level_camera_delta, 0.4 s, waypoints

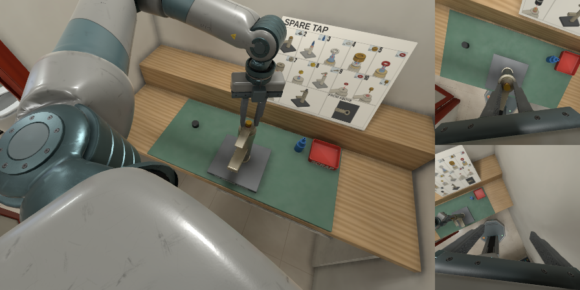R 416 -59 93, 12 99 -7, 54 -12 -83, 128. L 100 479 414, 0 100 0, 100 0 2, 32. Base. Head 44 56. Camera 717, 0 83 56, 100 0 0

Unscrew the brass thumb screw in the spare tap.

R500500500 L499500500500607500500 B500500500 E499500
